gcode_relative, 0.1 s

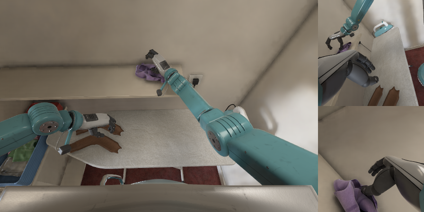R 667 41 1245, 69 47 -55, 46 31 83, 47, tips 15 16 125, 21 77 125, 4 78 126. L 329 211 1170, 0 0 -100, -59 81 0, 21, tips 15 -29 124, 21 -65 125, 4 -65 125. Base. Head 0 54. Camera 84 0 1695, 58 0 -81, 0 -100 0

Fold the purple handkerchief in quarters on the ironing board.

T1 G91 G1 X0.0 Y0.0 Z0.0 A0.0 B0.0 C0.0 S46.8
T2 G91 G1 X-0.1 Y0.2 Z-6.7 A0.0 B0.0 C0.0 S21.4
